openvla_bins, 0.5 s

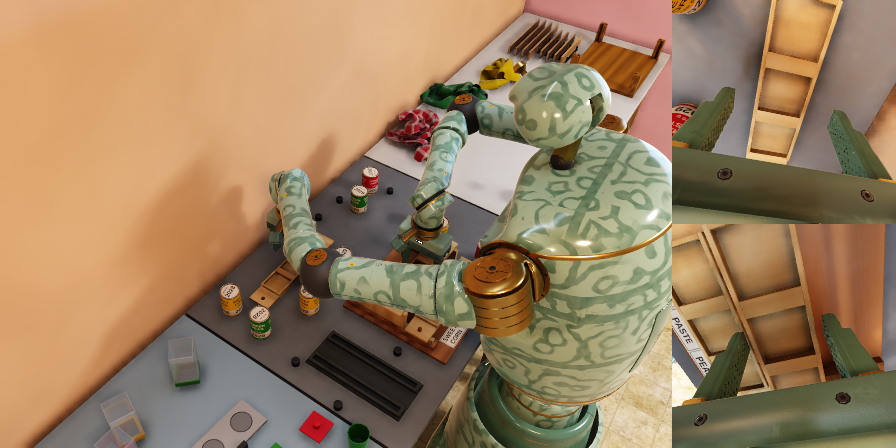R 192 101 1412, -1 72 69, -80 -42 43, 67. L -104 71 1482, -2 72 70, -82 -41 40, 85. Base. Camera 1142, 2 -72 -70

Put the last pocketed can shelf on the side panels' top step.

112 79 146 127 167 167 154 128 150 151 128 128 128 196 128 128 128
